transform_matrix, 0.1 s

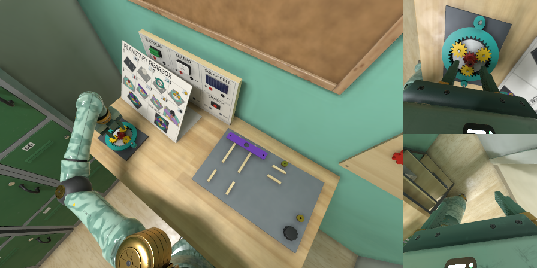R 505 -403 187, 0 0 -100, 0 -100 0, 110. L 87 747 73, 0 -1 -100, 89 45 -1, 49. Camera 275 229 776, 18 41 -89, 88 -46 -4
right matrix: 1.000 0.000 0.001 0.505 0.000 -1.000 -0.002 -0.403 0.001 0.002 -1.000 0.187; gripper: 0.110
left matrix: -0.450 0.893 -0.005 0.087 0.893 0.450 -0.008 0.747 -0.005 -0.008 -1.000 0.073; gripper: 0.049

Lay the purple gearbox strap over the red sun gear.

right matrix: 1.000 0.000 0.000 0.505 0.000 -1.000 -0.001 -0.404 0.000 0.001 -1.000 0.187
left matrix: -0.448 0.894 -0.004 0.115 0.894 0.448 -0.009 0.715 -0.007 -0.008 -1.000 0.094; gripper: 0.056
